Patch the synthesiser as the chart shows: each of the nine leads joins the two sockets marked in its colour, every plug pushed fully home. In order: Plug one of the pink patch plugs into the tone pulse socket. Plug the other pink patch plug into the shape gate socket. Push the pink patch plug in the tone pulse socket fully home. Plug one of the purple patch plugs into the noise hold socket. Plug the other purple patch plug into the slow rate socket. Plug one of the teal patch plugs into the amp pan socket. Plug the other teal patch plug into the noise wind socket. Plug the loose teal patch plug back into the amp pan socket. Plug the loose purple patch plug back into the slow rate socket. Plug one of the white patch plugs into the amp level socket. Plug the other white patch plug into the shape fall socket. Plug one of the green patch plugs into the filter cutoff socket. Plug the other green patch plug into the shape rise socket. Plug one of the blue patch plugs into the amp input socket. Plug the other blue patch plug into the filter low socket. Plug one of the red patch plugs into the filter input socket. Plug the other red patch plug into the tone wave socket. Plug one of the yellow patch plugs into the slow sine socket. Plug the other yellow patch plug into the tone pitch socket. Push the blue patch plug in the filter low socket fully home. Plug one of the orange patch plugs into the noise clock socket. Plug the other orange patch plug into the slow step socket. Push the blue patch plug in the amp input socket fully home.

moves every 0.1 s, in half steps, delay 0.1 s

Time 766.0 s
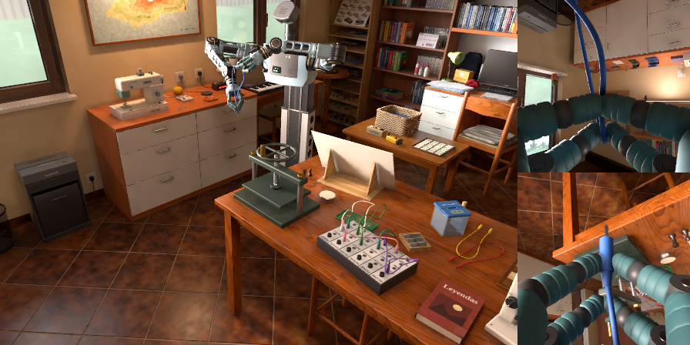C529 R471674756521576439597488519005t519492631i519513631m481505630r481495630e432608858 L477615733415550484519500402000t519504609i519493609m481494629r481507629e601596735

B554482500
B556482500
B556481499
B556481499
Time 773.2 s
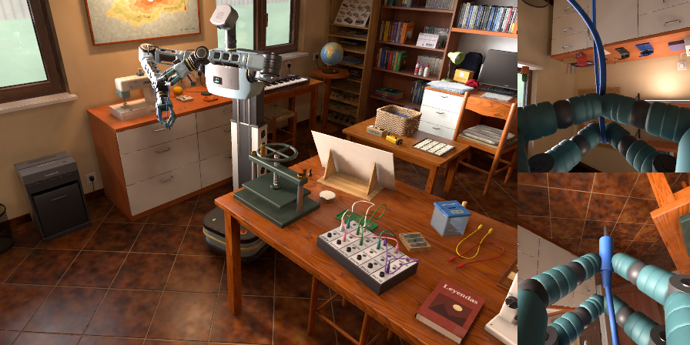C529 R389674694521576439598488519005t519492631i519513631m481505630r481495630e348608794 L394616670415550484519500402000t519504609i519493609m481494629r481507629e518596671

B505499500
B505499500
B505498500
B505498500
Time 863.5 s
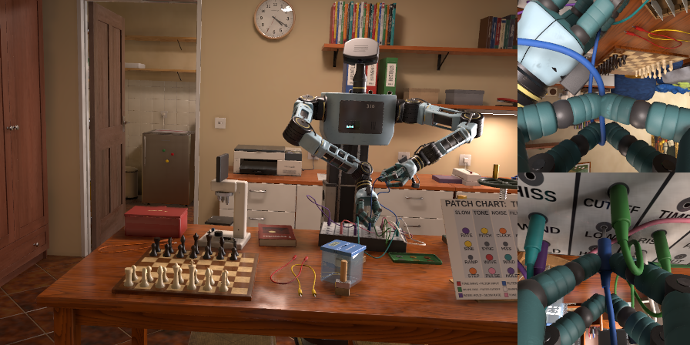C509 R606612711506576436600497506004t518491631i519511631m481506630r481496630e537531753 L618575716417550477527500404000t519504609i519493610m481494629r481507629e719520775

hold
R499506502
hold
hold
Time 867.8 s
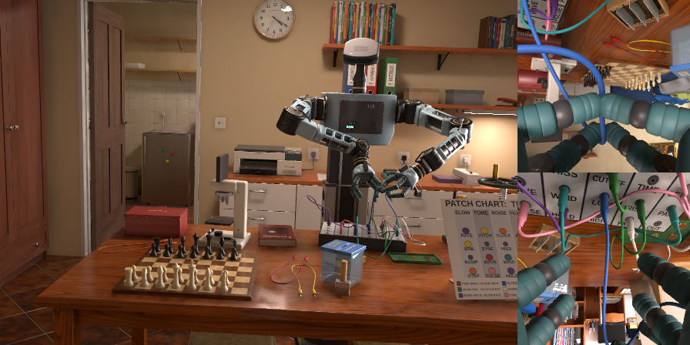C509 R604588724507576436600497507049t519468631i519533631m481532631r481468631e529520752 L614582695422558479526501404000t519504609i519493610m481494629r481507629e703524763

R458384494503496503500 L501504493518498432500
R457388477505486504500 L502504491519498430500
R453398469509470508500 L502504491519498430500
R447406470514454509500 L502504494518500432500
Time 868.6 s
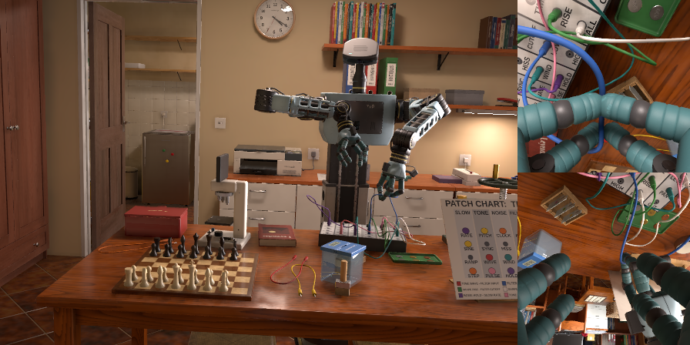C509 R589554721520583449592501538048t519468631i519532631m481532631r481468631e504502767 L615585693479598494527500404000t519504609i519493610m481494629r481507629e671504753

R456430518516444508500e464482550
R468444510513456506500e480486530
R481466505509472505500
hold
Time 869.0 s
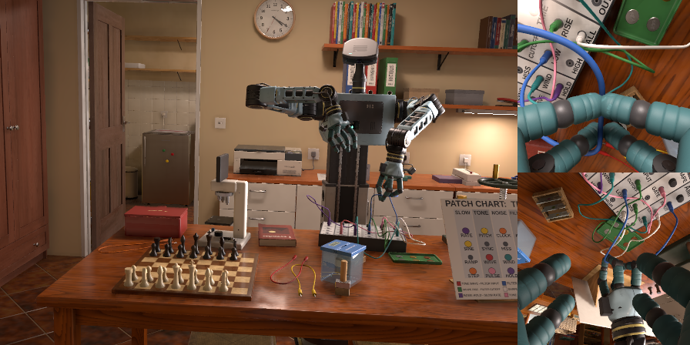C509 R581542724530589465574501567048t519468631i519532631m481532631r481468631e496499777 L615585693486599496527500404000t519504609i519493610m481494629r481507629e667504753

hold
hold
hold
L502498504
hold
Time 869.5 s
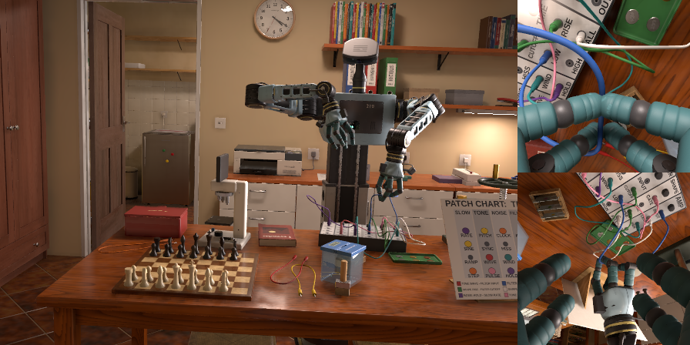C509 R580540724531590469570500571048t519468631i519532631m481532631r481468631e495498778 L615585693486599496527500404000t519504609i519493610m481494629r481507629e667504753

R506500502
hold
hold
R505498504
hold
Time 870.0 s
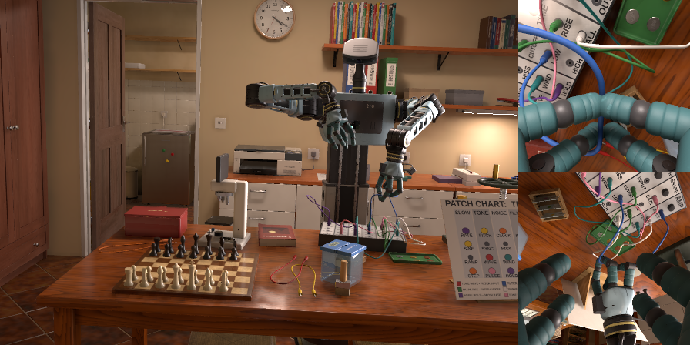C509 R580541724531590469570500571048t519468631i519532631m481532631r481468631e496498778 L615585693486599496527500404000t519504609i519493610m481494629r481507629e667504753

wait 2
Lt500491493i500520485m500501500r500499500
Lt500502510i500503508m500481506r500517505
Lt500527523i500464525m500455506r500544506
Lt500555520i500442519m500453503r500547503
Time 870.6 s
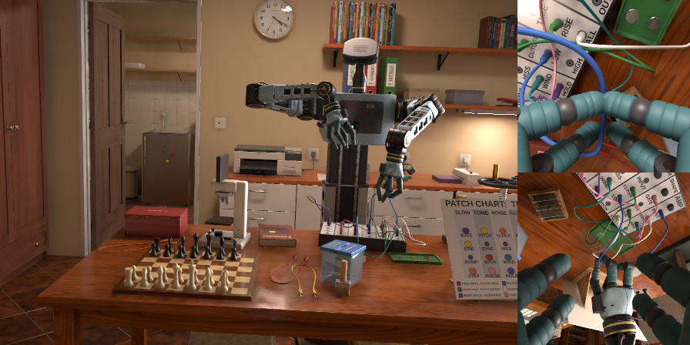C509 R580540725531590469570500571048t519468631i519532631m481532631r481468631e496498777 L615585693486599496527500404000t519506616i519493616m481485633r481514632e667504753

Lt500552511i500448511m500460498r500541498
Lt500533500m500474495r500526495
Lt500514497i500485497
Lt500506498
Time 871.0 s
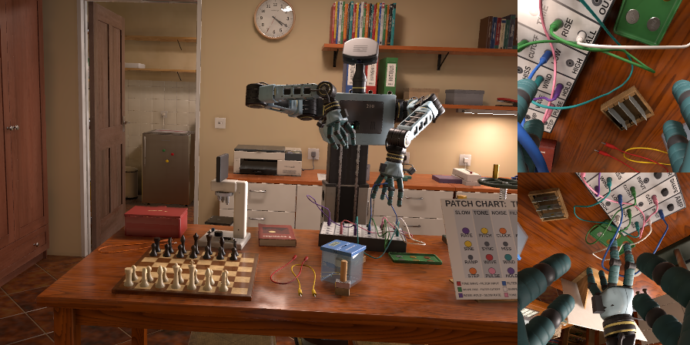C509 R580540725531590469570500571048t519468631i519532631m481532631r481468631e496498777 L615585693486599496527500404105t519561633i519440633m481439633r481561633e667504753

hold
hold
L502498504
R502500507 L501498508 B503500500
R501500514 L503498515 B506500500
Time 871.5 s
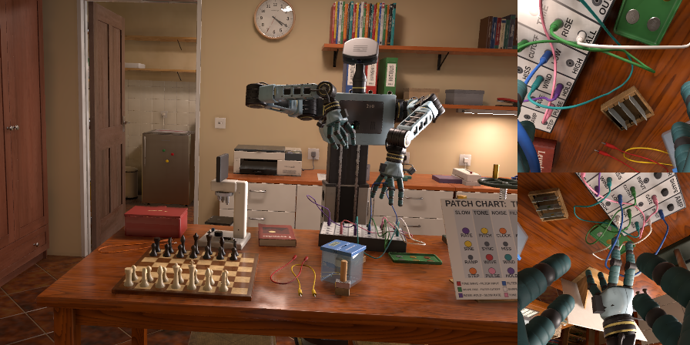C509 R580540725531590469570500571048t519468631i519532631m481532631r481468631e496498777 L615585693486599496527500404112t519566631i519435631m481434632r481565632e667504753

R501500521 L501500521 B509500500
R501500527 L502500525 B511500500
R502498533 L502500533 B513500500
R501498537 L501498537 B514500500
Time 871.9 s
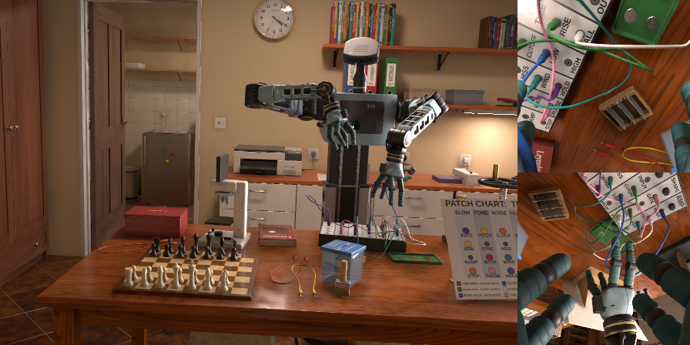C509 R580541724531590469570500571048t519468631i519532631m481532631r481468631e495498775 L615585692486599495527499404112t519566631i519435631m481434632r481565632e669502750

R501498537 L501498537 B514500500
R500498534 L500498534 B513500500
R501498530 L501498530 B511500500
R501498524 L501498524 B508500500
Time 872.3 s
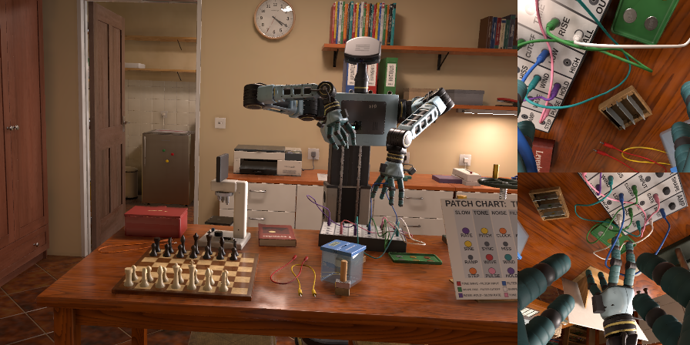C509 R580540724531590469570500571048t519468631i519532631m481532631r481468631e494499772 L615585692485599495527499404112t519566631i519435631m481434632r481565632e672498744

R502500517 L502498517
hold
hold
R502498504
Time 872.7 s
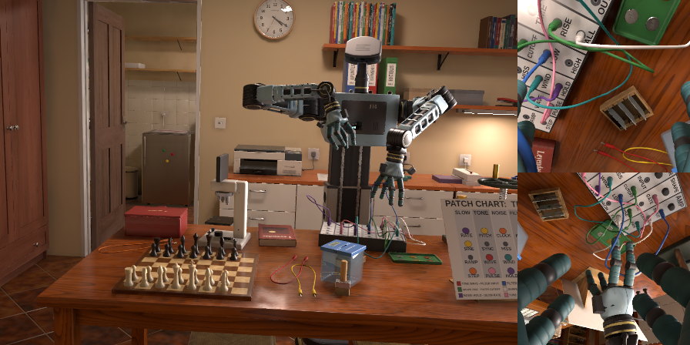C509 R580541724531590469570500571048t519468631i519532631m481532631r481468631e493499771 L615585693486599495527499404112t519566631i519435631m481434632r481565632e674496743

hold
L502500501
hold
hold
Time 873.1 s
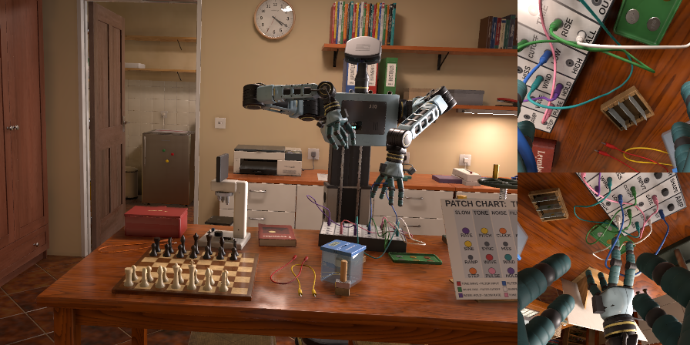C509 R580541724531590469570500571048t519468631i519532631m481532631r481468631e493499771 L615585693486599496527500404112t519566631i519435631m481434632r481565632e674497743

hold
L519504495
L536510485
L544518474
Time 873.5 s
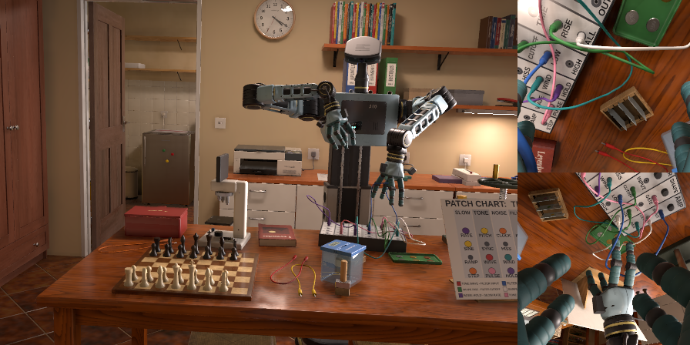C509 R580540725531590469570500571048t519468631i519532631m481532631r481468631e493499771 L616585692486599496527500404112t519566631i519435631m481434632r481565632e674497743

L543522470
L535526467
L531528466
L527530468
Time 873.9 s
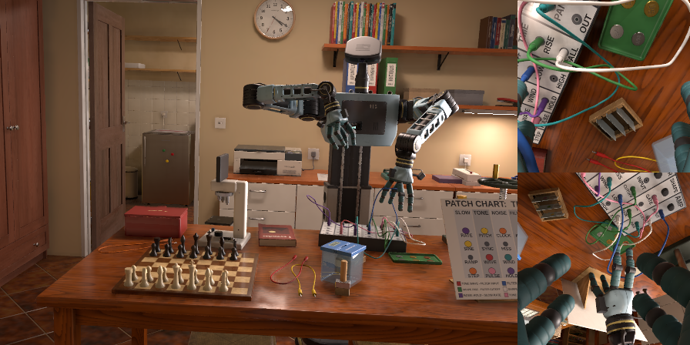C509 R580540724531590469570500571048t519468631i519532631m481532631r481468631e493499771 L623589687485599496527500404112t519566631i519434631m481434632r481565632e676501742

L523526472
L515518481
L509508492
hold
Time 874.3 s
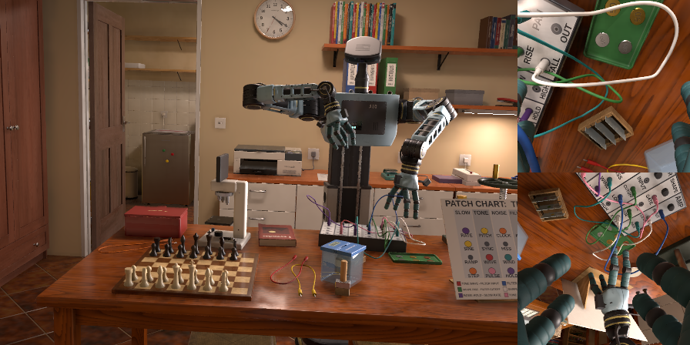C509 R580540724531590469570500571048t519468631i519532631m481532631r481468631e493499771 L626593682485599496527500404112t519566631i519434631m481434632r481565632e675507742

hold
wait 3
L505498504
hold
hold
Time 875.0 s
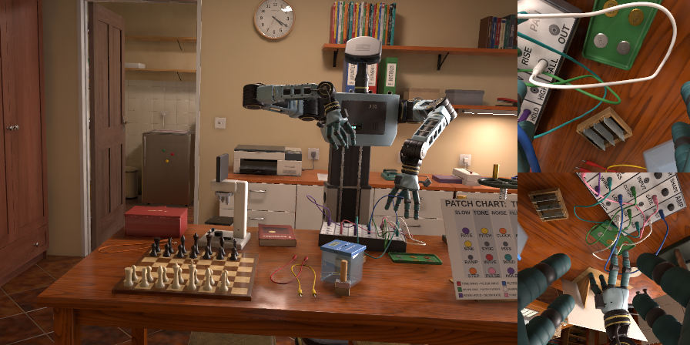C509 R580540724531590469570500571048t519468631i519532631m481532631r481468631e493499771 L627594682486599496527500404112t519566631i519434631m481434632r481565632e675507742

L503498503
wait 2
L498486512
L495470519
L495454522
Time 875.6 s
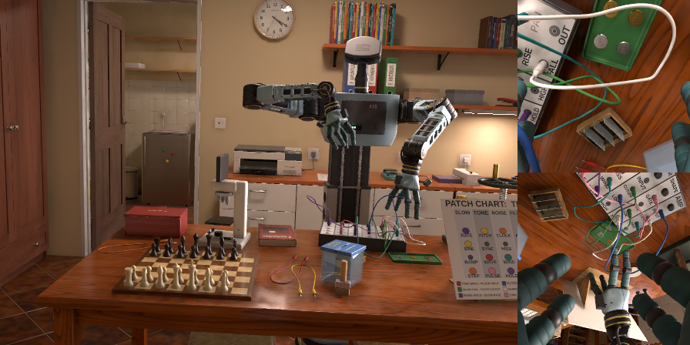C509 R580541724531590469570500571048t519468631i519532631m481532631r481468631e493499771 L627593682485599496527500404112t519566631i519434631m481434632r481565632e675506742

L498446519
L501446514
L503450513
L501466508
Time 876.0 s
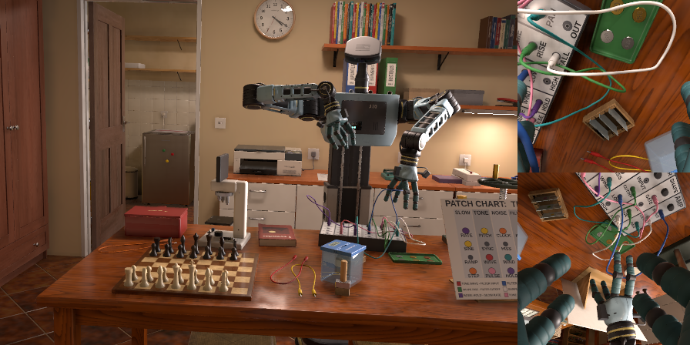C509 R580540725531590469570500571048t519468631i519532631m481532631r481468631e493499771 L626585685486599495527499404112t519566631i519434631m481434632r481565632e678500743

hold
hold
hold
L503498503
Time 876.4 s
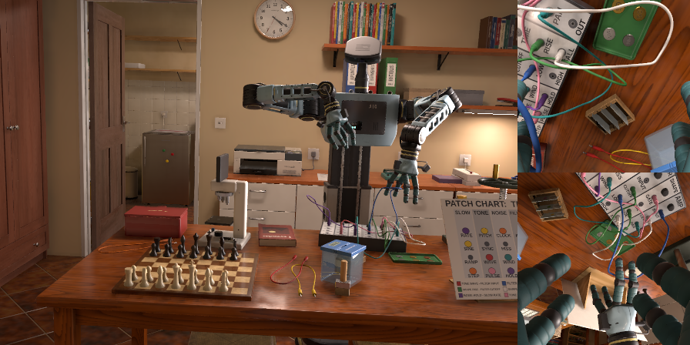C509 R580540724531590469570500571048t519468631i519532631m481532631r481468631e493499771 L626581686486599495527500404112t519566631i519434631m481434632r481565632e679497743

hold
L501488508
L497472516
L493452521
L493440521
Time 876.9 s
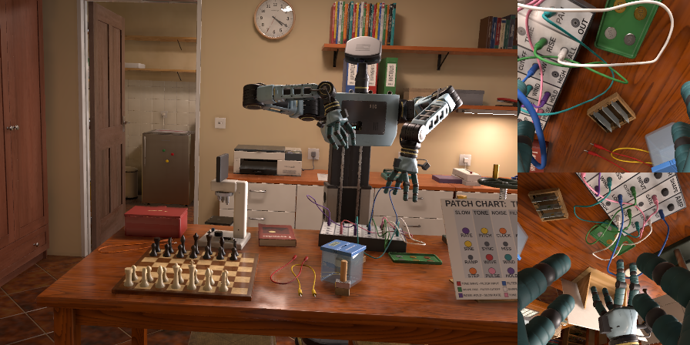C509 R580540724531590469570500571048t519468631i519532631m481532631r481468631e493499771 L625578687485599495527499404112t519566631i519434631m481434632r481565632e680496744

L493434518
L496436515
L498450512
L499470507
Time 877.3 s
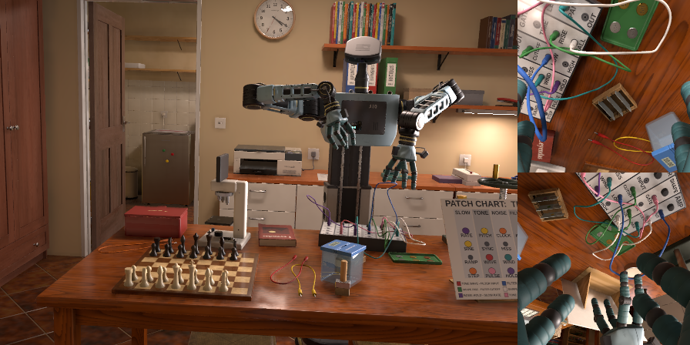C509 R580540725531590469570500571048t519468631i519532631m481532631r481468631e493499771 L624568689485599495527499404112t519566631i519434631m481434632r481565632e682490745

L502486504
hold
hold
hold
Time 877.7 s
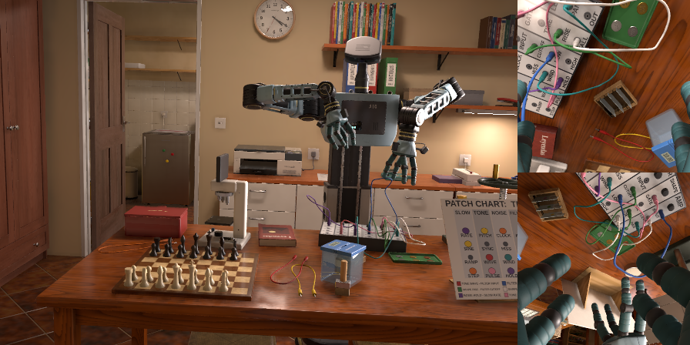C509 R580540724531590469570500571048t519468631i519532631m481532631r481468631e493499771 L624565690486599496527500404112t519566631i519434631m481434632r481565632e682488746

hold
hold
hold
hold
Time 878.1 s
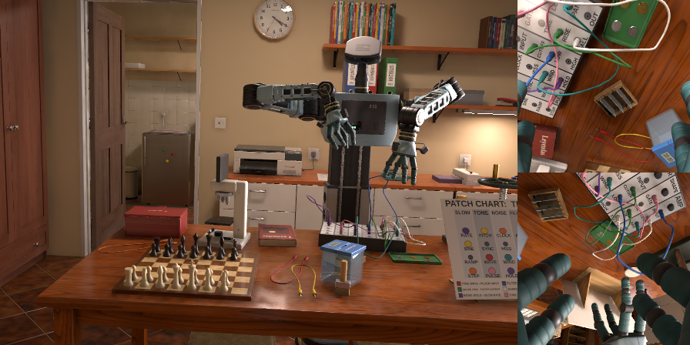C509 R580540725531590469570500571048t519468631i519532631m481532631r481468631e493499771 L624565690486599496527500404112t519566631i519434631m481434632r481565632e682488746

hold
hold
hold
hold
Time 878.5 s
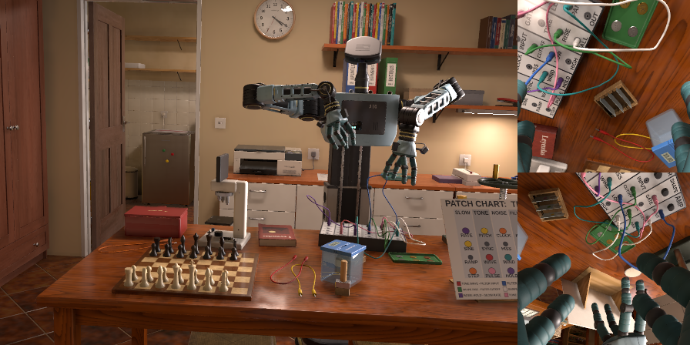C509 R580540724531590469570500571048t519468631i519532631m481532631r481468631e493499771 L624565690486599496527500404112t519566631i519434631m481434632r481565632e682488746

hold
hold
R503500500 L500494503t500499500i500501500m500501500r500499500
R501500486 L500468503t500488500i500512500m500512500r500489500
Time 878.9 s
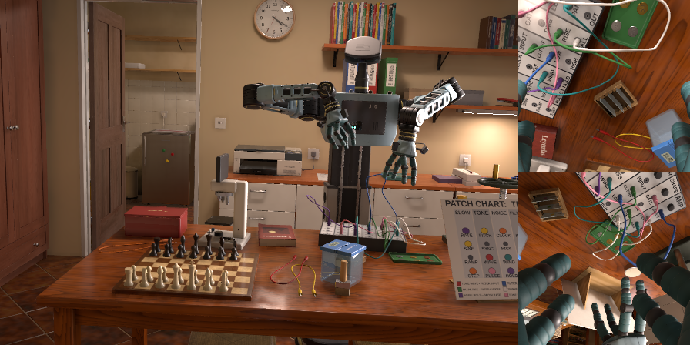C509 R580540724531590469570500571048t519468631i519532631m481532631r481468631e493499771 L624565690486599496527500404112t519566631i519434631m481434632r481565632e682488746

R503500471 L500436503
R503498471 L503404503t500489499i500511499m500510499r500490499
R502498481 L505384504t500490499i500510499m500509499r500491499e499452520
L513378513500494503500t500489496i500511498m500510499r500490499
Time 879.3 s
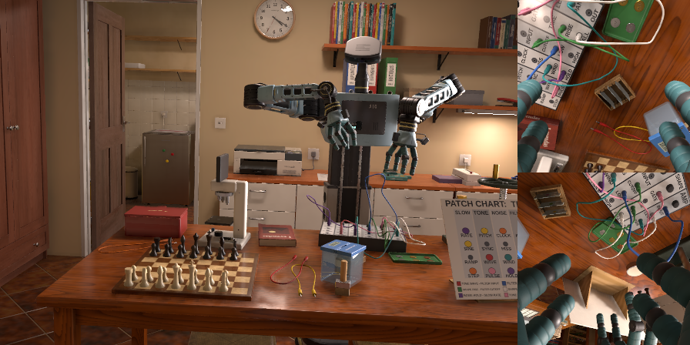C509 R580541720531590470570500571048t519468631i519532631m481532631r481468631e494499769 L624555690485599495527499404089t519552631i519447631m481446632r481554631e683484747

L522384526496486507500t500488489i500512492m500511495r500489495
L551422555491466514500t500482483i500515486m500512489r500488489
R503498503 L582464583485448521500t500485484i500516483m500517482r500483482
L603498608484434529500t500489489i500513486m500514484r500485484e663478613
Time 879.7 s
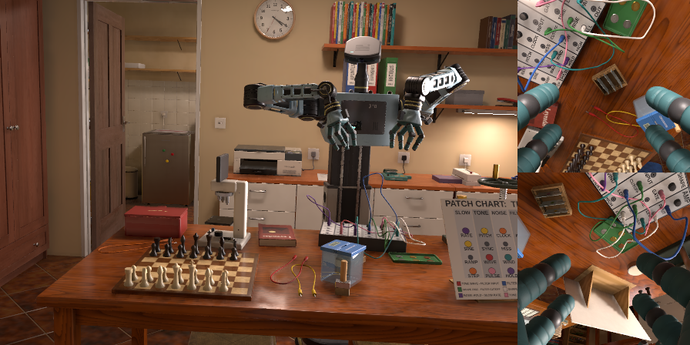C509 R580541719532590469570500571048t519468631i519532631m481532631r481468631e494499769 L629538695482598490538497407053t519533618i519463622m481460625r481540625e689474754

R506498502 L607514619483432533500t500491494i500509490m500511488r500489488e674522622
R504498498 L592518609486440530500t500491497i500508494m500509493r500491493e653558610
R502498488 L567516586488454524500t500497499i500509497m500508496r500492496e618574587
R499498473 L538510552494470513500t500499500i500500499m500501500r500499500e570556553
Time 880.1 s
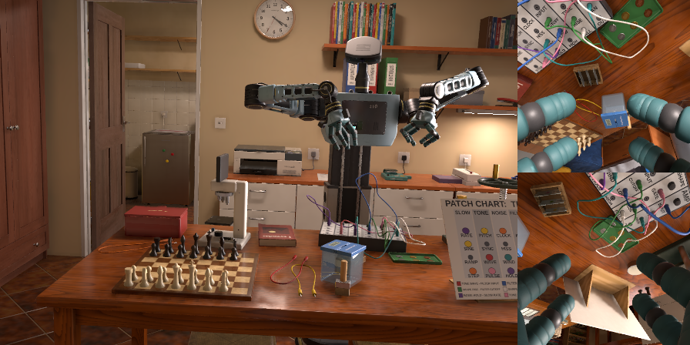C509 R581540719531590469570500571048t519468631i519532631m481532631r481468631e494499769 L646539712472592471569498428029t519521609i519476610m481475610r481525610e717475774

R498498462 L517506524t500494497i500506496m500506496r500494496
R498500467 Lt500497500i500503500m500505500r500496500
Lt500496497i500509496m500509495r500491495
Lt500501501i500501501m500502501r500498501
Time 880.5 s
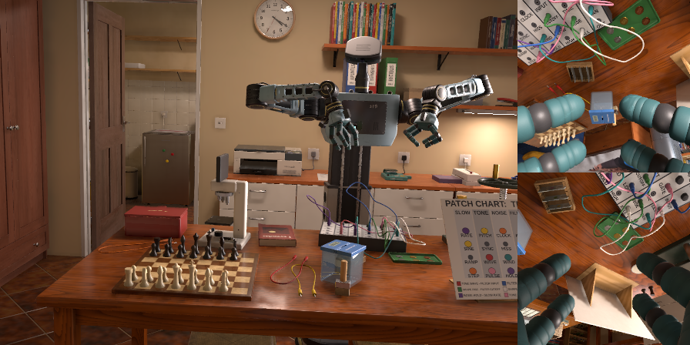C509 R581540714531590470570500571048t519468631i519532631m481532631r481468631e496499766 L649540716472590467576500435020t519517608i519481608m481481608r481519608e725482780

hold
Li500498502
R500498503
hold
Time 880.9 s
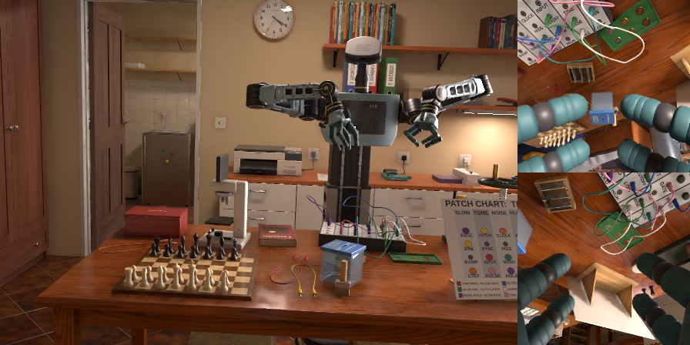C509 R581540714531590469570500571048t519468631i519532631m481532631r481468631e496499766 L649540716472590467576500435020t519518609i519482608m481482609r481518609e725482780

hold
R497498500 L499500502
hold
hold
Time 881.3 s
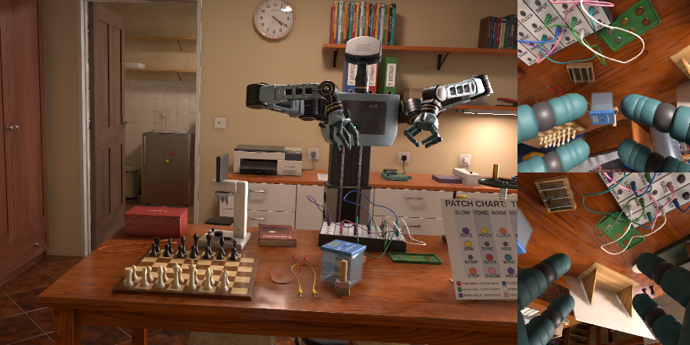C509 R581540713531590469570500571048t519468631i519532631m481532631r481468631e496499766 L649540716472590467576500435020t519518609i519482609m481482609r481518609e725482780

hold
hold
hold
Lt500510503i500491503m500490503r500510503
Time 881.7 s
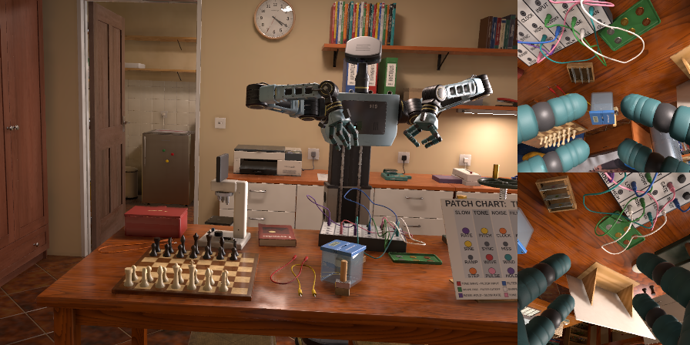C509 R580540713531590469570500571048t519468631i519532631m481532631r481468631e496499766 L649540716472590467576500435020t519518609i519482609m481482609r481518609e725482780

Lt500521514i500477517m500477516r500523516
Lt500530521i500468522m500468521r500532521
Lt500538517i500460517m500460517r500540517
Lt500526508m500472508r500528508
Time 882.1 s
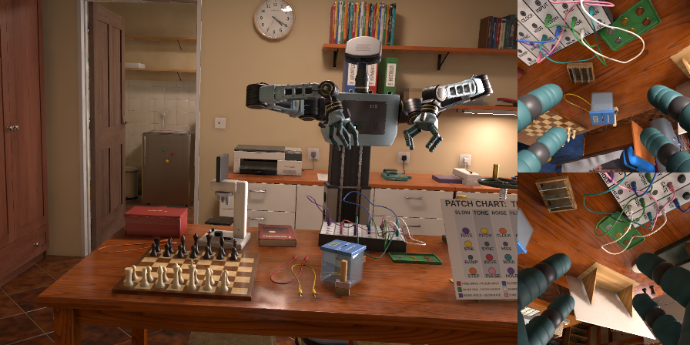C509 R581540713531590469570500571048t519468631i519532631m481532631r481468631e496499766 L649540716472590467576500435071t519544627i519457627m481457627r481543627e725482780

Lm500483501r500517501
Lt500505500
hold
Lm500499500r500501500
hold
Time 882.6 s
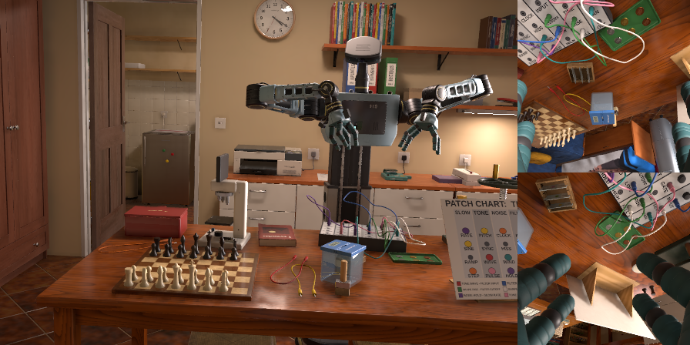C509 R581540713531590469570500571048t519468631i519532631m481532631r481468631e496499766 L649540716472590467576500435112t519566631i519434631m481434631r481566631e725482780

L488506508
L450524526507500495500
L410544543512502489500
L382556556516502487500
L372562561517502486500e378454410
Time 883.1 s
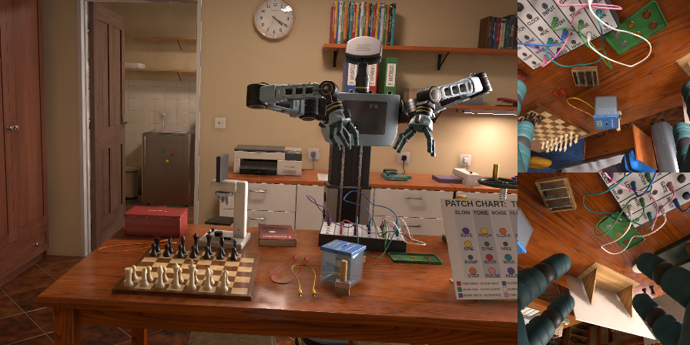C509 R581540713531590469570500571048t519468631i519532631m481532631r481468631e496499766 L643544719474592470576500435112t519566631i519434631m481434631r481566631e720479775

L370564564517502486500e364464414
L373564564517502486500e354478419
L374564565517502486500e348496427
L380560561517502488500
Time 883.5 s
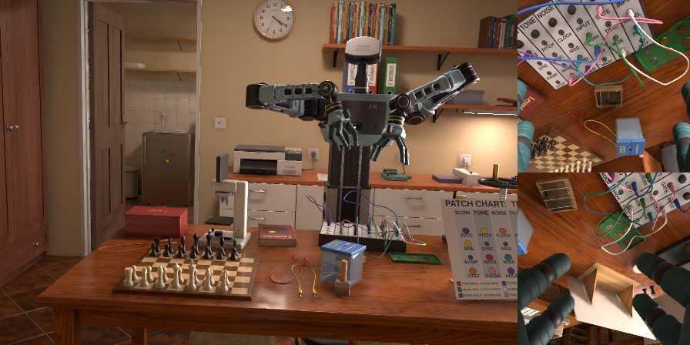C509 R580540713531590469570500571048t519468631i519532631m481532631r481468631e496499766 L621554729483596479575499434112t519566631i519434631m481434631r481566631e698472760

L397550553513502490500
L422538542511502493500
L456522526
hold
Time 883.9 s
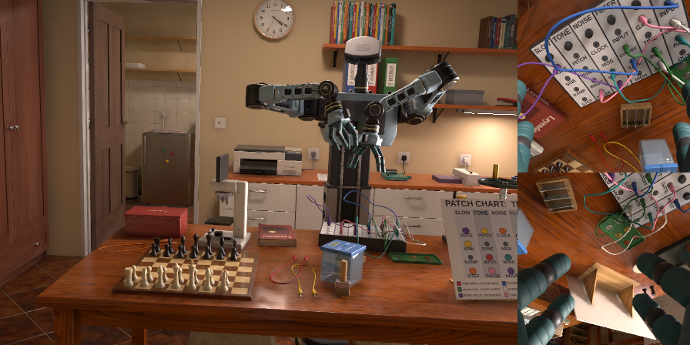C509 R580540713531590469570500571048t519468631i519532631m481532631r481468631e496499766 L603564738490599487575499434112t519566631i519434631m481434631r481566631e676474752

hold
hold
hold
hold
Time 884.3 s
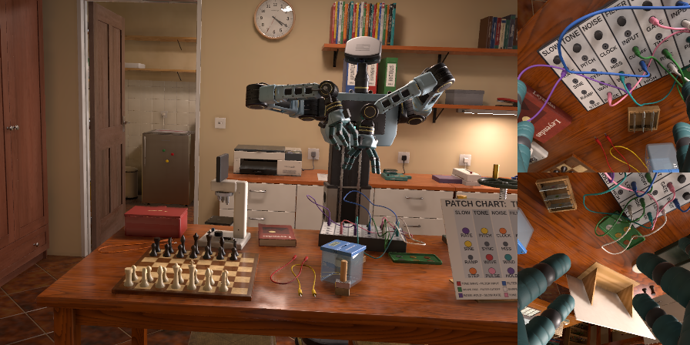C509 R580540713531590469570500571048t519468631i519532631m481532631r481468631e496499766 L601565739490599489575500433112t519566631i519434631m481434631r481566631e673475751

hold
hold
L503498503
hold
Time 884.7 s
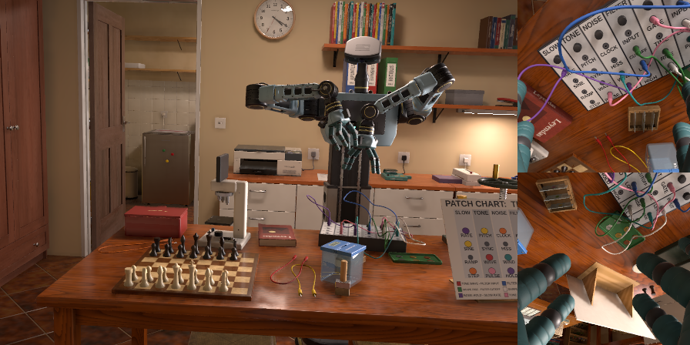C509 R580540713531590469570500571048t519468631i519532631m481532631r481468631e496499766 L600565739490599489575500433112t519566631i519434631m481434631r481566631e673475751

L503498503
hold
hold
L499534507
L495570512
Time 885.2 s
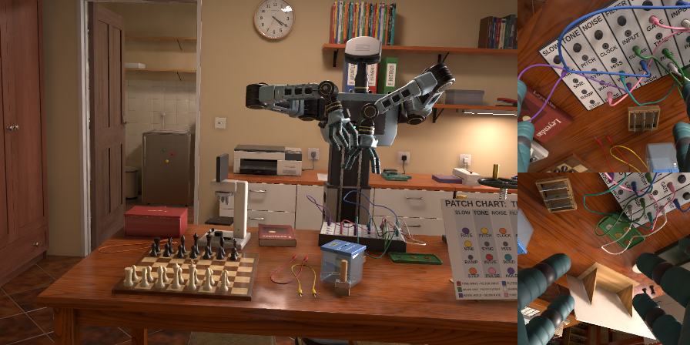C509 R580540713531590469570500571048t519468631i519532631m481532631r481468631e496499766 L601565739490599489575500433112t519566631i519434631m481434631r481566631e674475751

L494600516
L493606518
L493608518
L494608516
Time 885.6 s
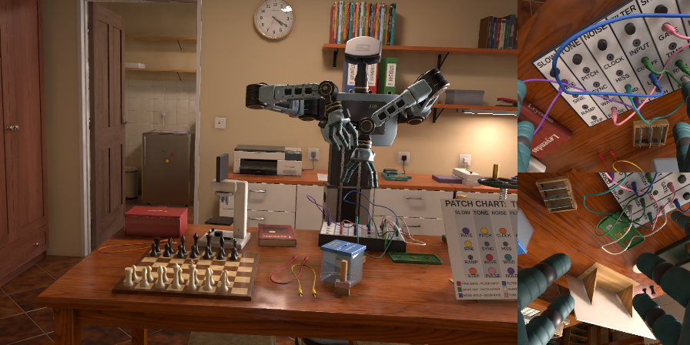C509 R580540713531590469570500571048t519468631i519532631m481532631r481468631e496499766 L599581741491599489575500433112t519566631i519434631m481434631r481566631e667480748

L498608512
L505600504e478574479
L516558487e511552483
L530508470
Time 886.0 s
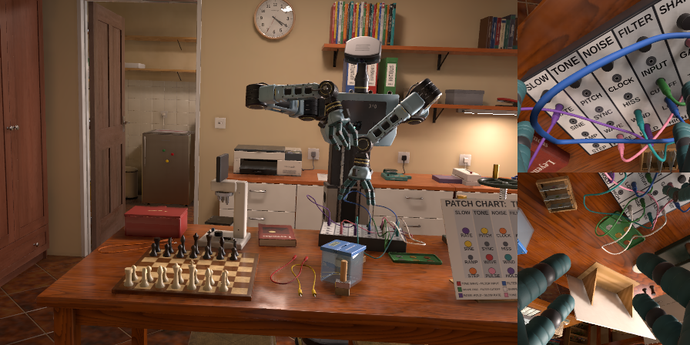C509 R580540713531590469570500571048t519468631i519532631m481532631r481468631e496499766 L599599742491599489574500433112t519566631i519434631m481434631r481566631e660490745

L542462455
L550438445
L551428441
L552426437
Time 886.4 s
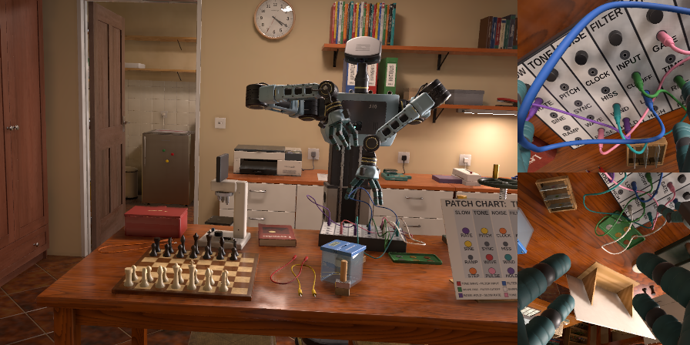C509 R580540713531590469570500571048t519468631i519532631m481532631r481468631e496499766 L605593734490599489574500433112t519566631i519434631m481434631r481566631e668490744

L552432431
L553438427
L556448422
L559456419
